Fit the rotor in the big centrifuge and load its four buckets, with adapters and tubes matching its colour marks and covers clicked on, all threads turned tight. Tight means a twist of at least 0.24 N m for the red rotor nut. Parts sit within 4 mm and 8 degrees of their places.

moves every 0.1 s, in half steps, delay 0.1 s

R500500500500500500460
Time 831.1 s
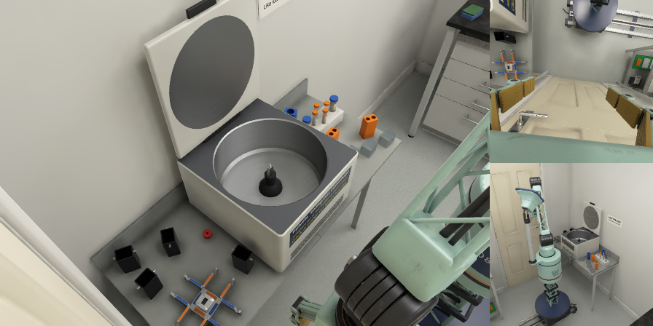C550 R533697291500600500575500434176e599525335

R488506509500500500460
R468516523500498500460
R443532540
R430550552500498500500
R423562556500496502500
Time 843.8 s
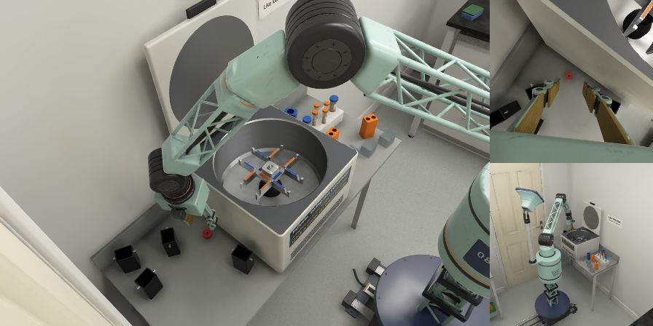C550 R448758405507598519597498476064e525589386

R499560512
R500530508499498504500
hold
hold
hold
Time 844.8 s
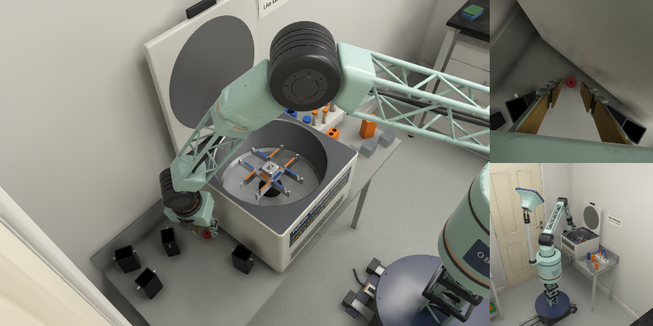C550 R448779410505598520598499480052e519603389

R502542509
R503520505
hold
hold
R500498500502500500460
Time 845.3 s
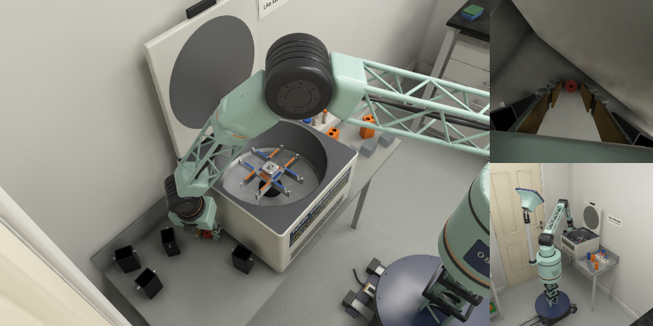C550 R448786411504598520598500480052e516610390

R500500500500500500460
R500500500500500500460
R500500502500500500460
hold
hold
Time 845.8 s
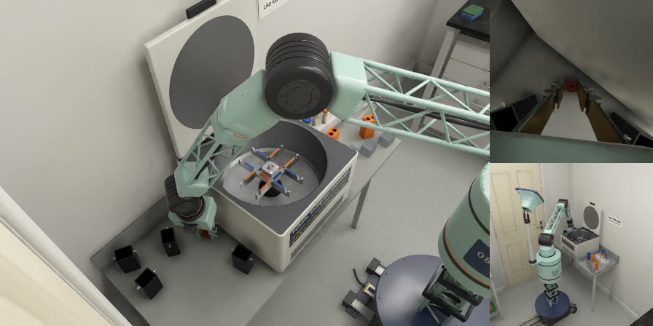C550 R448786412504598520598500480032e516610390

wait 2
R500480498
R501456496
R501426488
R502412482
R505400479500492498500
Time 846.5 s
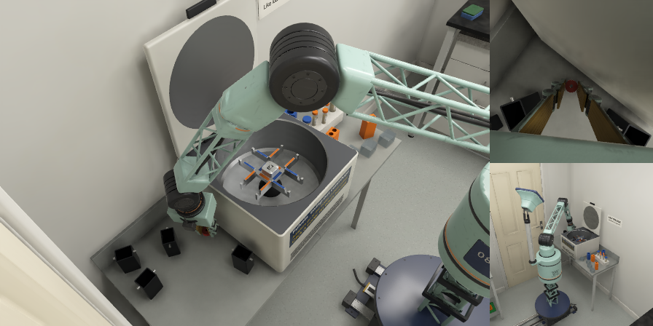C550 R448778411503598520598501480032e519603389

R505394477500484498500
R507394477500478498500
R511392478499474496500
R514394483499472496500
R518392486499472498500
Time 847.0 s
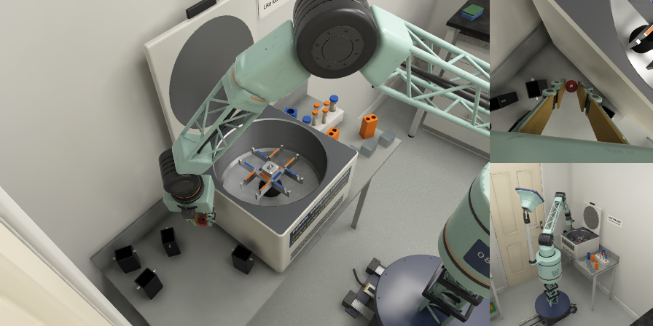C550 R450751405500598521600501495032e530581385

R524396493500470498500
R533398501500470498500
R545410519500470498500
R559424536499470496500
R572450554499468496500
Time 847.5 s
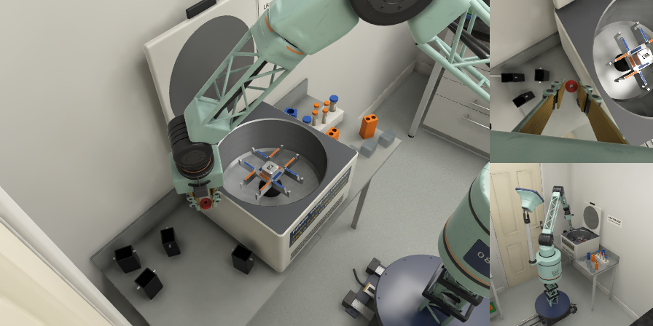C550 R458724404494598521597502522032e546558384

R579476566499468496500
R579500574500470498500
R579508576500470498500
R577516575501470496500
R577518575501472496500
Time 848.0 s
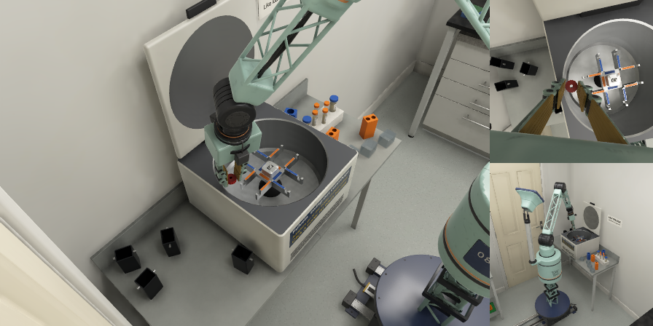C550 R477719421488598518587502550032e561544396

R579518574503472497500
R582514571502474499500
R578516563500476498500
R569520555501480496500
R549528536501486496500
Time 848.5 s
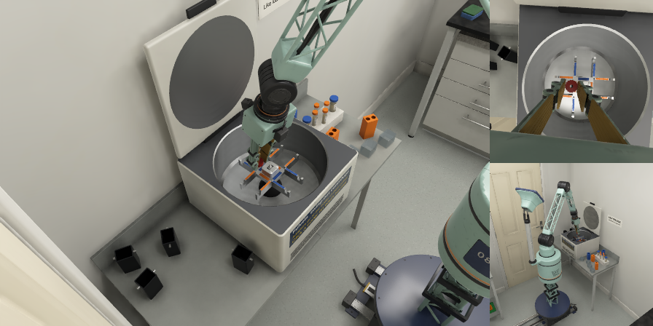C550 R499724441484598514570501571032e571539413

R528532519
R511522507
R501506502502500499500
R500498500
hold
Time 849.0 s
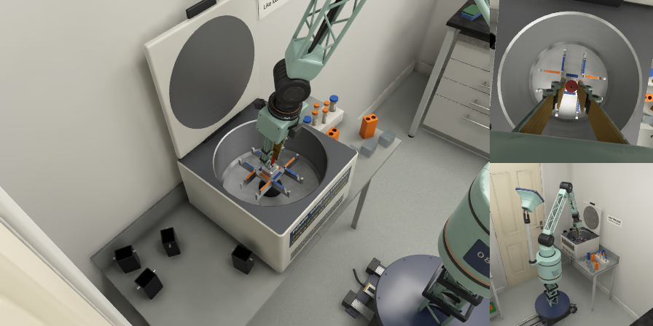C550 R505729445485598514567500574032e569541416

hold
R500506500
R500512500
R500518500
R500518498
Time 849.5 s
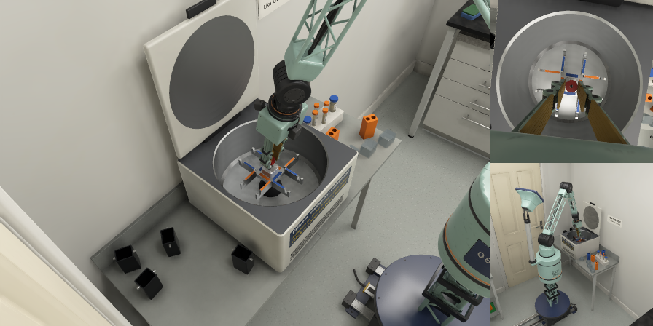C550 R505730445485598514567500574032e568542416

R500520500
R500518500
hold
R500504500
hold
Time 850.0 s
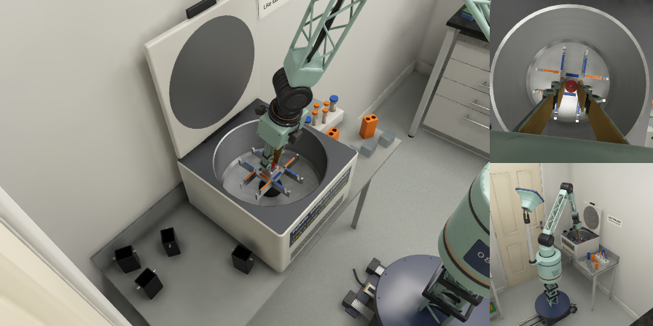C550 R505734445484598514567500574032e566544416

hold
R498504500500518500500
R498504500500538500500
R498504500500546500500
R498504500498552500500
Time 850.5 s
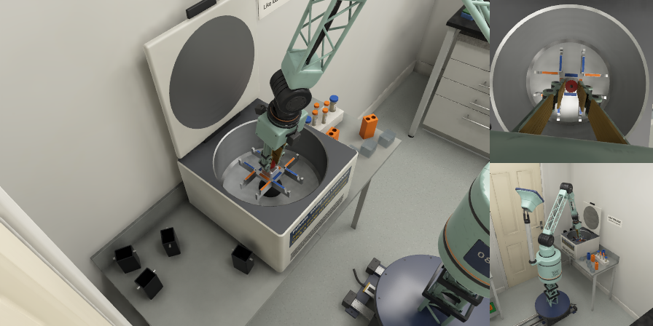C550 R505734445486598517576499565032e565545415

R498504500498564501500
R498504500500578502500
R498504500501584502500
R498504500500586502500
R498504501499584504500
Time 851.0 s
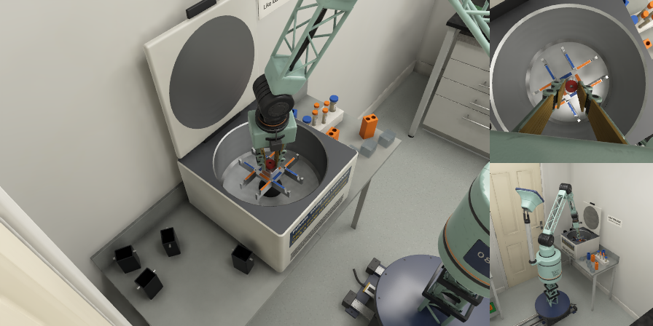C550 R504734445501598521600498502032e559549412

R498504501501586504500
R498504501503586503500
R498504501503586503500
R498504501503586503500
R500504502503586505500
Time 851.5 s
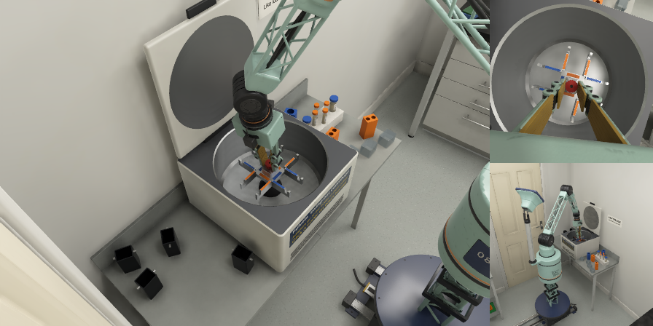C550 R504734445516598514573498432032e554554415

R500504502503586503500
R500504502503586503500
R500504502504586501500
R500504502504586501500
R500504502504586501500
